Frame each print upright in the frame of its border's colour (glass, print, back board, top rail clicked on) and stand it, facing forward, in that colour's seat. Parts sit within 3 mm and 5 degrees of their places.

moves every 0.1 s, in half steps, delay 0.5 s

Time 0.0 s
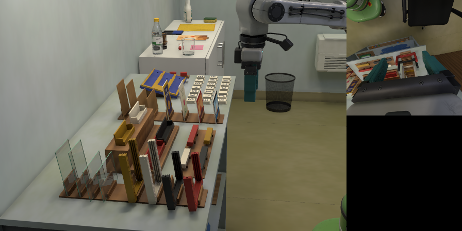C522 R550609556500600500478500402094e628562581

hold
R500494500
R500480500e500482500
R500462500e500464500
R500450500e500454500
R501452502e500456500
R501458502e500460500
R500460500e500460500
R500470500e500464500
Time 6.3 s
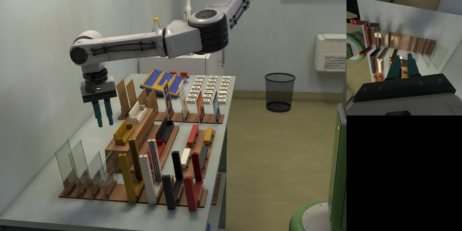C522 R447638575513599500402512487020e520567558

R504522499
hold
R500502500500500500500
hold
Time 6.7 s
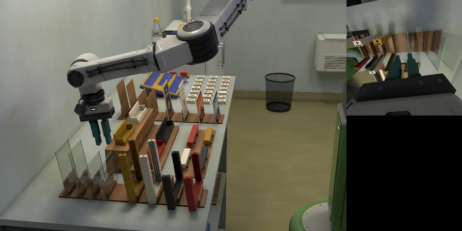C522 R445654579514599498402514512020e514574563

hold
hold
R497516508
R490534512
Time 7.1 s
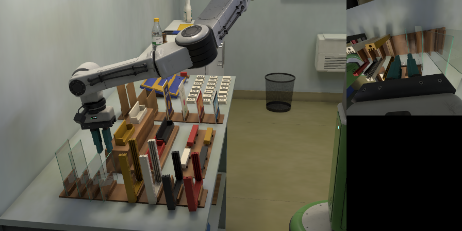C522 R445659580514599497403515517020e514577565

R490542514
R495538508
R500536504
R503532501
R504522499
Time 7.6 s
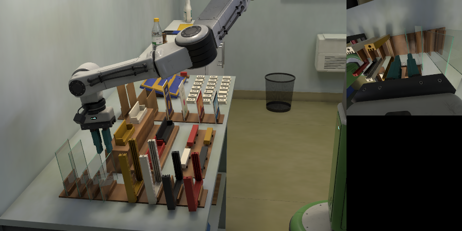C522 R445661580514599497403515517020e513578565

R502514499
hold
hold
hold
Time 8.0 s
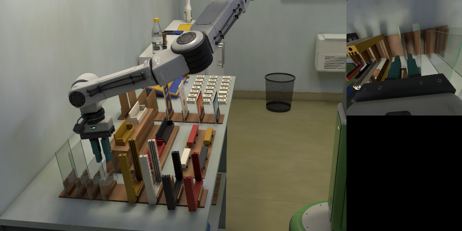C522 R443669582515599497403515517020e511583569

hold
R502500499500500500496
hold
hold
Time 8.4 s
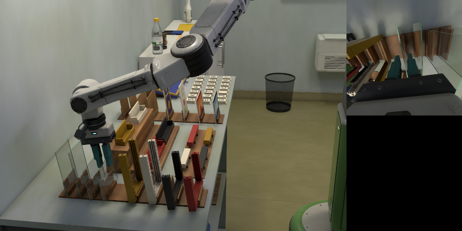C522 R444673582514599497403515517020e511585570

hold
R500498500
R500498500500500500496
hold
R500500500500500500497
hold
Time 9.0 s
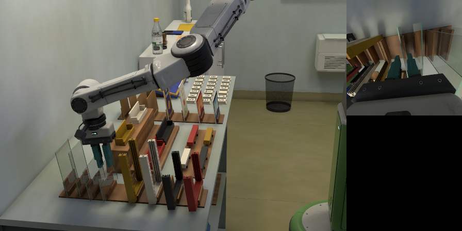C522 R444673582514599497403515517018e511585570

R500500500500500500497
hold
R500498500500500500497
hold
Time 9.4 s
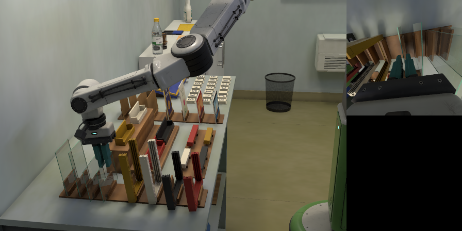C522 R444673582514599497403515517012e511584570

R498490501e499490496
R498478501500500500506e499482492
R496456501
R496438501
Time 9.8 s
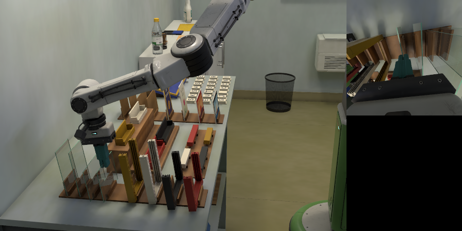C522 R444673582514599497403515517002e511584570

R500416500
R508402499
R518396497e524446467
R528396494e530442465
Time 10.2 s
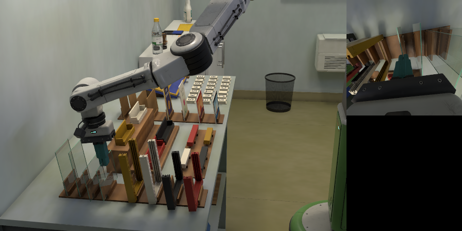C522 R443671582514599497403515518001e511583569

R540402491e542446465
R554412490e554456467
R570432488e569466467
R583452483500500500500e584474468
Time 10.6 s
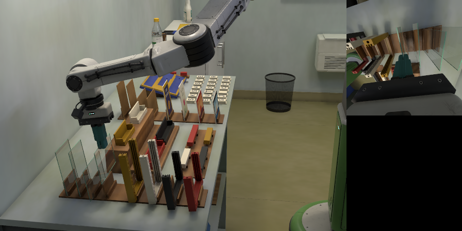C522 R444654582514599497403514517001e513575564

R595474481e592482471
R602488481e600488477
R606502481502500499500
R605510479
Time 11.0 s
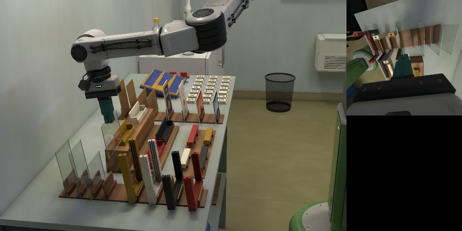C522 R452634580514599497403514517001e522564557

R605518479
R602522481
R596530483e599502512
R584538485
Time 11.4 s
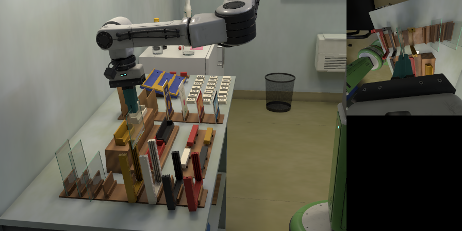C522 R471627577513599497402514517001e541560551

R560546490
R538548492
R518538495
R508526499
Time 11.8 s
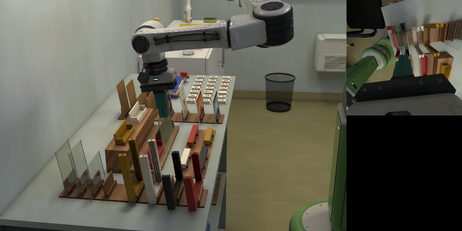C522 R493630573513599497402513518001e564561551

hold
R500504500
hold
hold
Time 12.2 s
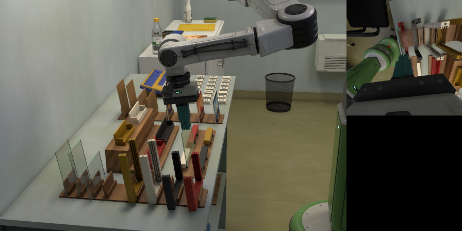C522 R507640570513599498402514518001e578564555

R500498500
hold
hold
R500498500
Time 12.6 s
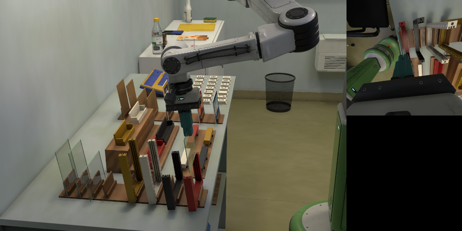C522 R508643570514599498403514518001e579566555

hold
R500498500
R500498500
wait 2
R500504500
R502508499
R502508499
R502508499
R500510500
R502510499
R502508499
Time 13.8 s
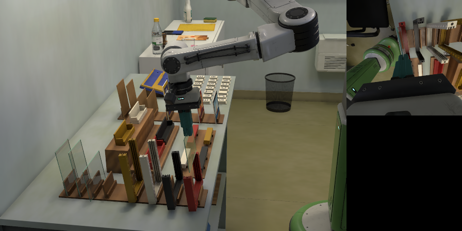C522 R508643570514599497403514517001e579566555

R502506499
hold
hold
hold
